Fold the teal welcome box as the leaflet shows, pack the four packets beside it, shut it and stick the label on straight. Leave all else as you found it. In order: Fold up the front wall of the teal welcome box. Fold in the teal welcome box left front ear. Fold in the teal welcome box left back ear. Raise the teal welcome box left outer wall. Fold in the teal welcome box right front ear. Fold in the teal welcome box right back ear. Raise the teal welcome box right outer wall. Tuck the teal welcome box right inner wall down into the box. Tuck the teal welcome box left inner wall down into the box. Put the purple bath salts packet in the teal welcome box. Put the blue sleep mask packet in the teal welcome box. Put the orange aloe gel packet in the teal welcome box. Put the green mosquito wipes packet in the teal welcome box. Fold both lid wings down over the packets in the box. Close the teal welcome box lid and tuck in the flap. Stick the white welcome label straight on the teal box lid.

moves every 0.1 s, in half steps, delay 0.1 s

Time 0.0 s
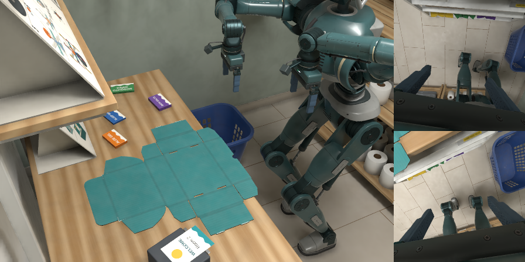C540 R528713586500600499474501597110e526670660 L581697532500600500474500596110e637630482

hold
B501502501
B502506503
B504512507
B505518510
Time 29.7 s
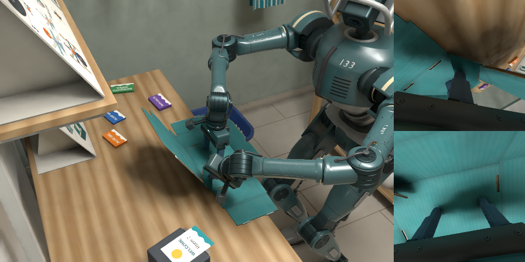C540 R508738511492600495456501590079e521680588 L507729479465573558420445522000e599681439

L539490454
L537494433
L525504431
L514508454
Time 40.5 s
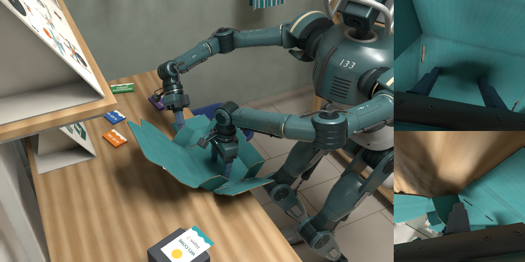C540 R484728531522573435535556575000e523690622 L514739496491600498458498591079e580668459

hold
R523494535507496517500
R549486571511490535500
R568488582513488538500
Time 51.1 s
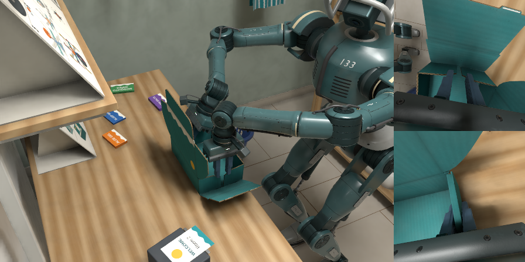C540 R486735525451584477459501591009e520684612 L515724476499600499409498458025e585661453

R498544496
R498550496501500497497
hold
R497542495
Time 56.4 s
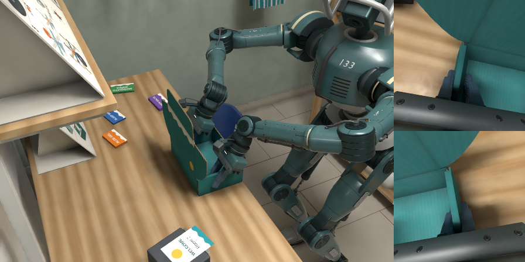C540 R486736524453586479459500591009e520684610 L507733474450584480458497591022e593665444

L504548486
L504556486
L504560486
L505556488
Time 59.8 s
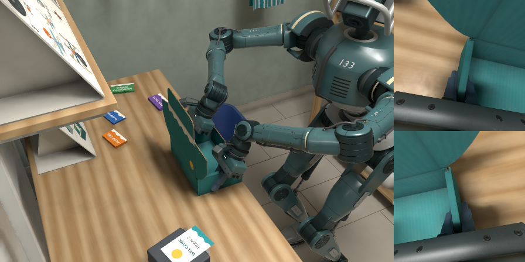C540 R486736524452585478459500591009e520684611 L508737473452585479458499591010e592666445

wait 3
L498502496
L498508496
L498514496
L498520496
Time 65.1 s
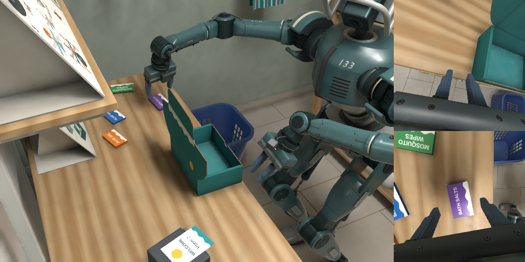C540 R460724589487597520583499556081e523677628 L538720469444582490456481588028e625661427

R499500498
hold
hold
R499500498 L501502502
R497500499
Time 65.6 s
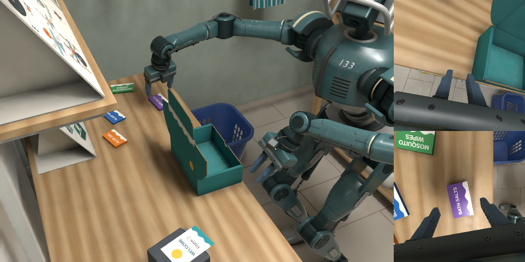C540 R460724589487597520583500556081e522677628 L538720469444582490456481588028e625661427

hold
hold
hold
R501526502
R500550504
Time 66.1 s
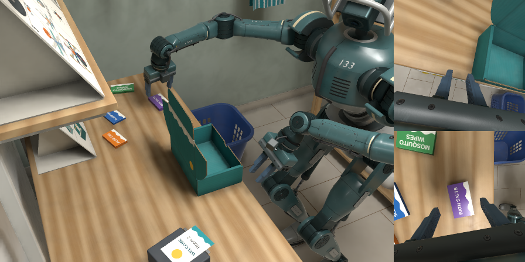C540 R459724589487597520583500556081e522677627 L539720470444582490456481588028e625661427

R499554507
R498546505
R498538505
R497532504
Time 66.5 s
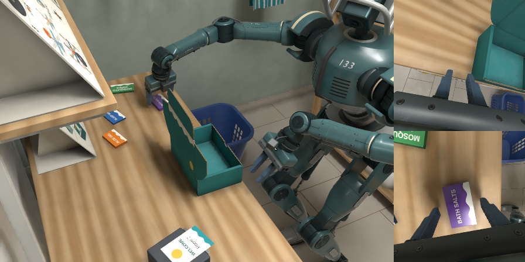C540 R459735590487597520583500556081e523681628 L539720470444582490456481588028e625661427

R499518503
R500504500
hold
R500502500500500500468 L500500500
hold
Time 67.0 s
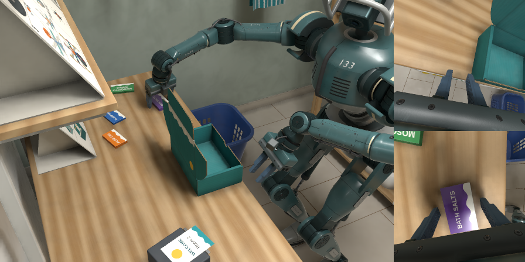C540 R459738590486597520583500556081e523683628 L539720469444582490456481588028e625661427

hold
hold
hold
hold
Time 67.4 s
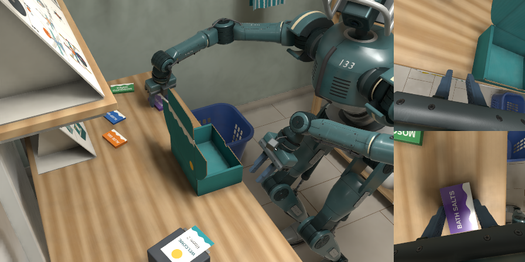C540 R459738590486597520583500556055e523683628 L539720469444582490456481588028e625661427

hold
R501502502500500500493
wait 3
R500502500500500500504
hold
hold
R502454499500498500500
R506412499501490502500
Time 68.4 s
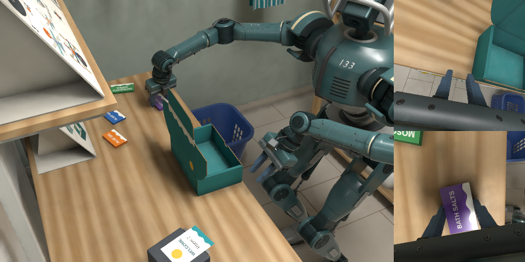C540 R459738590487597520583500556054e523683628 L539720469444582490456481588028e625661427

R523418492499466512500
R544454486500442518500
R561472486502426521500
R570480488501420524500
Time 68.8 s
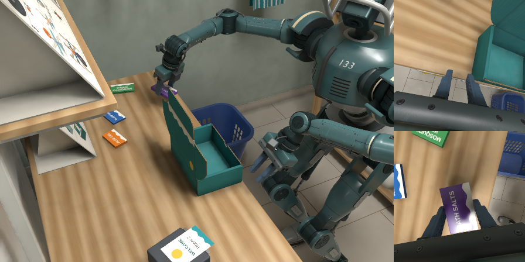C540 R466722588471595514560507580054e526677638 L539720470444582490456481588028e625661427

R580488489500418525500
R588494492501418524500
R597498494501418524500
R596504497500424522500
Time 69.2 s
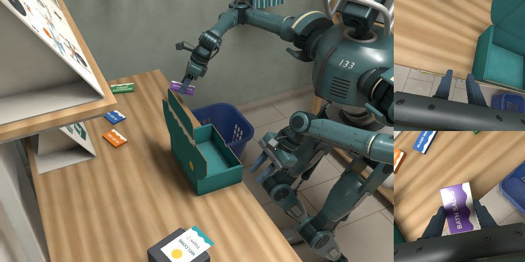C540 R484720586451586490500512599054e540677658 L539720470444582490456481588028e625661427

R560504498500454513500
R520502499499484503500
hold
R500500500500500500500
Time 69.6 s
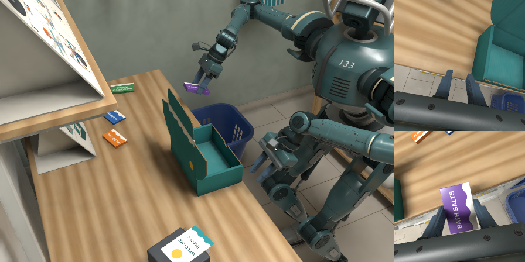C540 R495721586448582476471510595054e552677669 L539720469444582490456481588028e625661427

hold
B500500501
B502497506
B504490516
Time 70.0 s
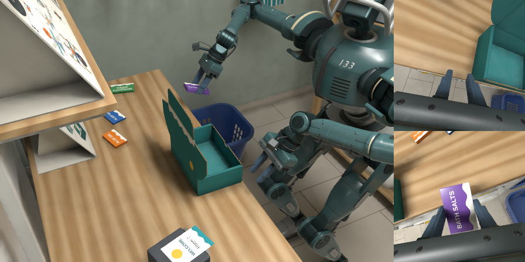C540 R495721586448582476471510595054e552677669 L539720469444582489456481587028e625661427

B507483528
B510477538
B513472545
B514469550
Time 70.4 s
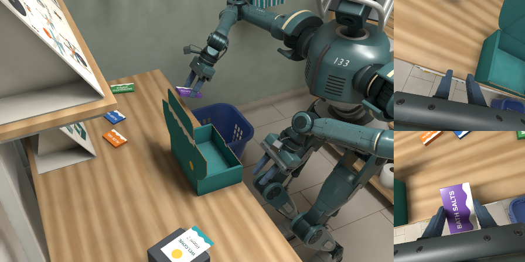C540 R486720578451582471462510592054e538677667 L541720467445582484448481583028e630661432

B515468552
B514469551
B513471548
B512475542
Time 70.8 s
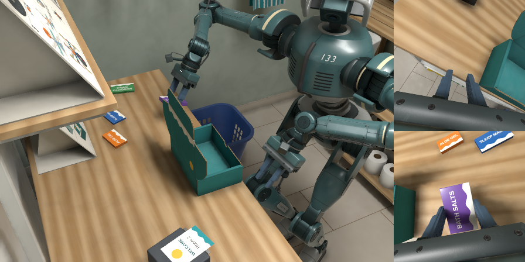C540 R473721565456582464448510585054e510677660 L544720463448582476435481574028e638661443

B509479534
B506486524
R502498499 B503493513
hold
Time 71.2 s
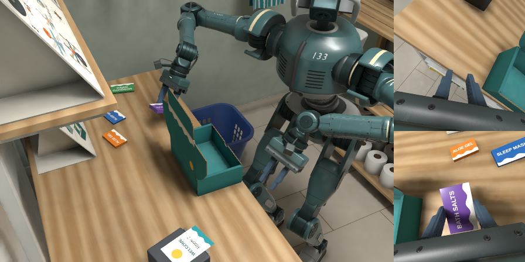C540 R466721555460582459440510580054e492677653 L547720461451582471428481567028e642661451

hold
hold
hold
hold
R541474483503502496500
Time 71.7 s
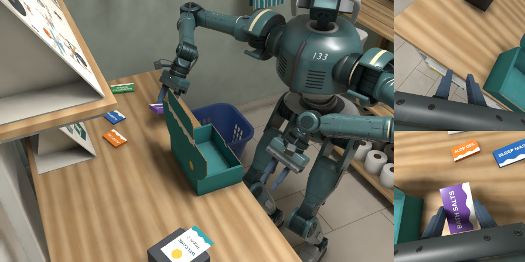C540 R466721555460582459440510580054e491677652 L547720461451582471428481567028e643661451

R578448464508506494500
R587442450511508492500
R578450438512508489500
R565458425513510486500e458478360
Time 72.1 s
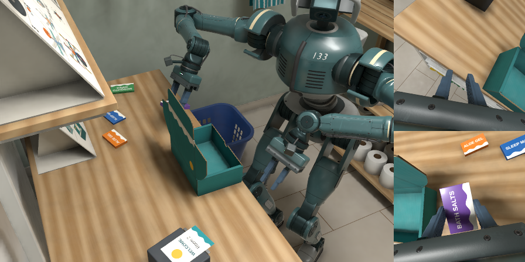C540 R479712548462586465444509582054e484676640 L547720461451582471428481567028e643661451

R552470409513510486500e471474350
R537490399515512485500e486482354
R526510396517512484500e502488359
R528530402517512484500e514500373
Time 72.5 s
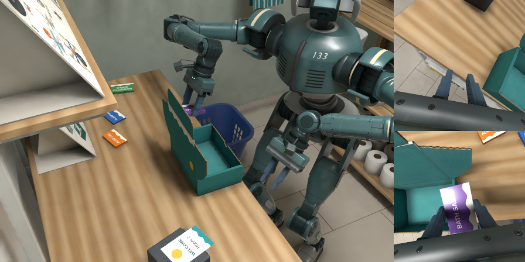C540 R491706529470593478452505587054e477671608 L547720461451582471428481567028e642661451

R533536413513510486500e520510392
R523526449507506492500
R508508485
R500502500
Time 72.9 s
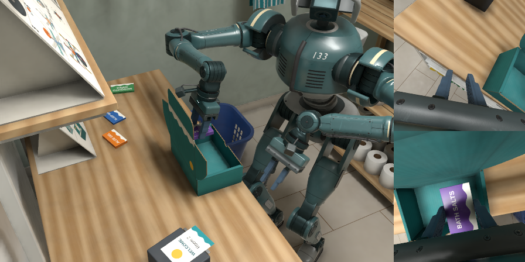C540 R497712511478597490458500591054e481672585 L547720461451582471428481567028e642661451

R498500501
hold
hold
R499498503
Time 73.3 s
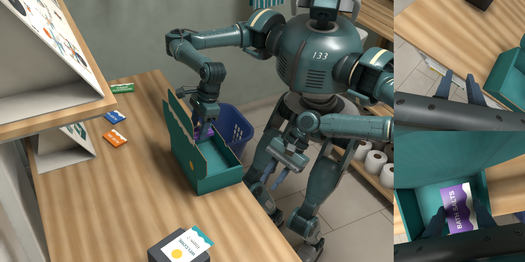C540 R497712511478597490458500591054e481672585 L547720461451582471428481567028e642661451

hold
hold
R498500501
hold
hold
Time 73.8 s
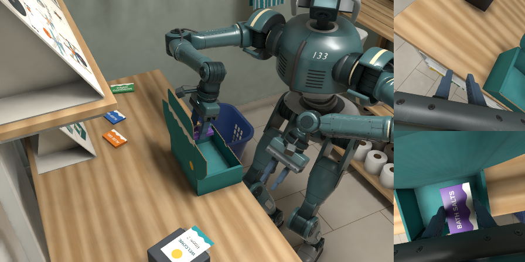C540 R496712512478597490458500591054e481672586 L547720461451582471428481567028e642661451

R502526499500502500500
R503556501
R501572502
R500572500
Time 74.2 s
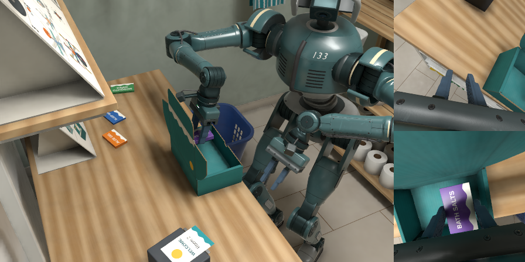C540 R497718512478597490459500591054e481675586 L547720461451582471428481567028e642661451

R500568500
R500562500
R501546502
R502532499
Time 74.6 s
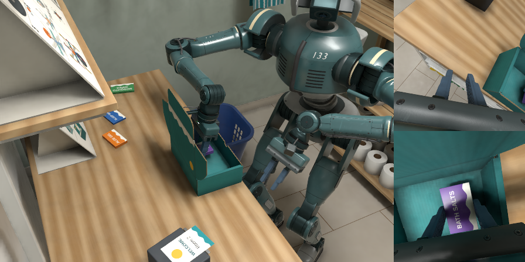C540 R496734512478597490459500591054e481682587 L547720461451582471428481567028e642661451

R500516500
R500504500500500500512
hold
hold
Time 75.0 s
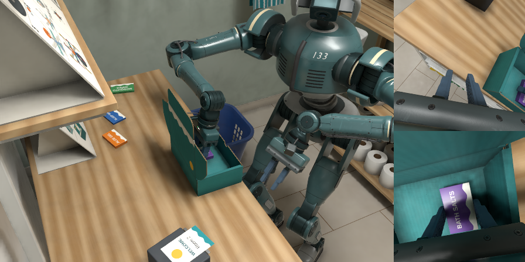C540 R496738512478597490459500591054e481684587 L547720461451582471428481567028e642661451

hold
hold
hold
hold
